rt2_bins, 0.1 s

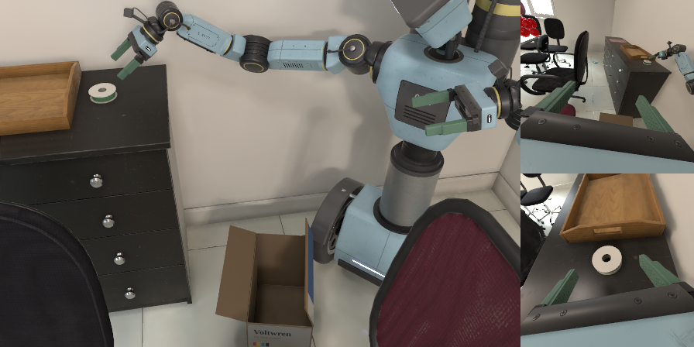R 442 -803 889, 67 -44 -60, -55 -84 0, 110. L 396 83 1042, 55 -80 -24, -83 -54 -12, 110. Camera 1259 288 1614, -61 -43 -66, -58 82 0

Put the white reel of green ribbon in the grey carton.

0 130 127 126 128 128 128 0 128 128 128 128 128 128 0
